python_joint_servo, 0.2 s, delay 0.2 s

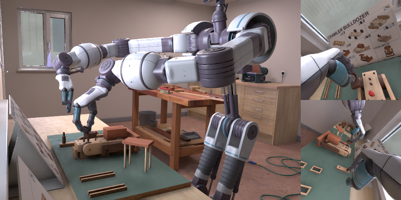R joints 97 48 -98 76 124 -58 -66, 761 -258 184, 0 1 -100, 17 99 1, 12, tips 21 35 153, 23 81 155, 9 54 93. L joints 85 31 -87 98 38 -85 88, 754 54 160, 0 2 -100, -95 -32 -1, 2, tips 22 -46 152, 34 -67 154, 9 -69 154. Torso joints 546. Base. Camera 1010 1079 437, -46 -87 -15, -89 46 3
right.servo_j([1.685, 0.844, -1.712, 1.322, 2.169, -1.010, -1.160])
right.gripper.move(0.012)
right.move_thumb(0.021, 0.035, 0.153)
right.move_index(0.023, 0.081, 0.155)
right.move_middle(0.009, 0.054, 0.093)
left.servo_j([1.488, 0.538, -1.518, 1.709, 0.656, -1.488, 1.536])
left.gripper.move(0.002)
left.move_thumb(0.022, -0.046, 0.152)
left.move_index(0.034, -0.067, 0.154)
left.move_middle(0.009, -0.069, 0.154)
torso.move(0.546)
base.move(0.000, 0.000, 0.000)

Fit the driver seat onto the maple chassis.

right.servo_j([1.683, 0.844, -1.713, 1.323, 2.169, -1.009, -1.160])
right.move_thumb(0.022, 0.035, 0.153)
right.move_index(0.023, 0.080, 0.155)
right.move_middle(0.009, 0.053, 0.092)
left.servo_j([1.490, 0.512, -1.543, 1.686, 0.684, -1.278, 1.302])
left.gripper.move(0.000)
left.move_thumb(0.022, -0.055, 0.149)
left.move_index(0.032, -0.061, 0.152)
left.move_middle(0.009, -0.065, 0.152)
